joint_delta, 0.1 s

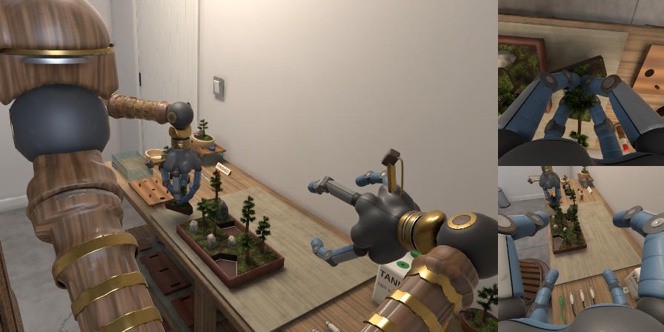R joints 97 56 -74 109 126 -85 72, 533 -394 336, 23 91 -34, 63 -41 -66, 132, tips 0 -76 179, 76 0 179, 0 76 179, -76 0 179. L joints 64 70 -102 130 67 -94 26, 498 233 97, 0 0 -100, -76 66 0, 3, tips 0 10 179, 14 0 179, 0 -13 179, -9 -1 180. Torso joints 398. Base. Camera -12 -808 690, 56 74 -38, 81 -58 6

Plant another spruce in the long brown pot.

R500500500500500500500501t500500500i500500500m500500500r500500500 L497504511503510494503497t500490494i487502493m500510495r515502492 B500500500
